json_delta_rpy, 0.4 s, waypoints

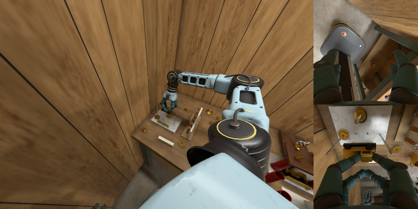R 412 -421 949, -7 24 -97, -97 -26 1, 20, tips 18 -16 131, 19 20 131, -19 5 127, -19 -7 127. L 240 171 793, 11 -37 -92, 67 -65 34, 112, tips 19 66 131, 19 -66 131, -19 -66 131, -19 66 131. Base. Head -42 45. Camera 112 -56 1458, 53 -47 -71, -67 -74 0

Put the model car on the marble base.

{"right": {"position": {"x": 0.0, "y": 0.0, "z": -84.0}, "rotation": {"roll": -0.2, "pitch": -0.3, "yaw": -0.1}, "grip": 0.05, "thumb": {"thumb_x": 0.0, "thumb_y": 14.1, "thumb_z": -5.1}, "index": {"index_x": 0.0, "index_y": -22.6, "index_z": -8.9}, "middle": {"middle_x": 0.0, "middle_y": -9.0, "middle_z": -4.6}, "ring": {"ring_x": 0.0, "ring_y": 9.0, "ring_z": -4.5}}, "left": {"position": {"x": 0.6, "y": 0.1, "z": -0.5}}, "base": {"forward": 0.1, "left": 0.1, "turn_left": 0.0}}
